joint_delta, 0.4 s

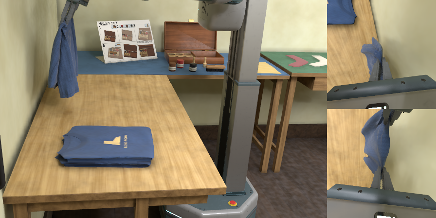R joints 90 13 -78 78 65 -92 -23, 773 -24 431, 41 -2 -91, 91 -6 41, 7. L joints 92 27 -84 81 73 -83 -39, 793 144 409, 38 -2 -93, 92 -6 38, 8. Torso joints 879. Base. Camera 637 1882 710, -16 -91 -37, -99 16 5

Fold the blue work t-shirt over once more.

R500501500501500500500499 L500499500499501499500499 B500500500
